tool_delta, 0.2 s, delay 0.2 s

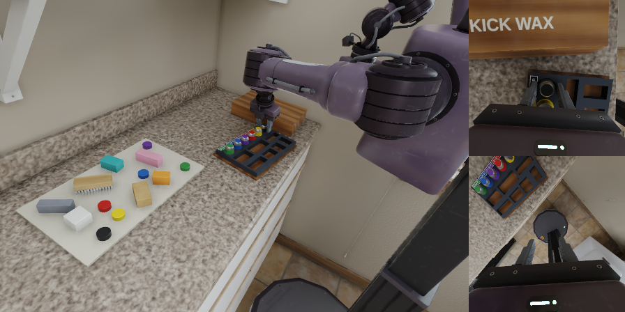R 364 286 724, 0 100 0, 95 0 31, 48. L 194 537 963, 18 96 23, 79 0 -61, 38. Base. Camera 577, 8 59 81, 99 -13 0

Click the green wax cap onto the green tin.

R500500500 L504499478500500500501 B500500500
